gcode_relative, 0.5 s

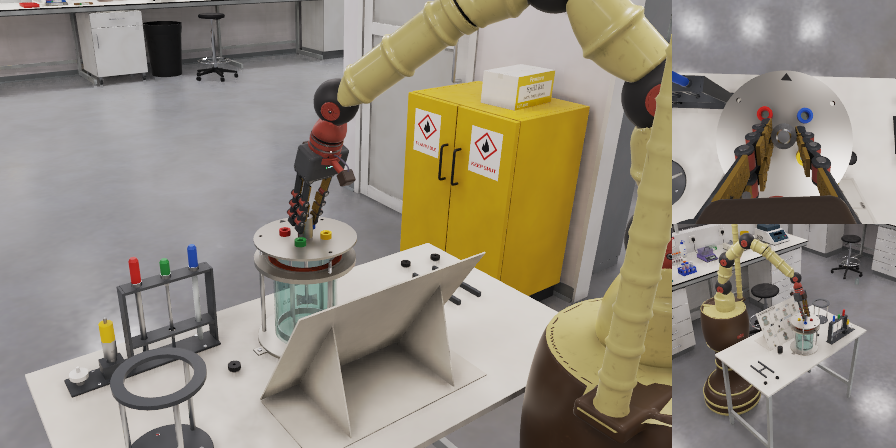R 634 281 288, 36 2 -93, 7 -100 0, 31. Base. Camera -375 920 810, 74 -53 -41, -58 -82 1

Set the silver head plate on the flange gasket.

G91 G1 X-0.5 Y1.4 Z-6.9 A-0.4 B-0.1 C0.0 S0.5
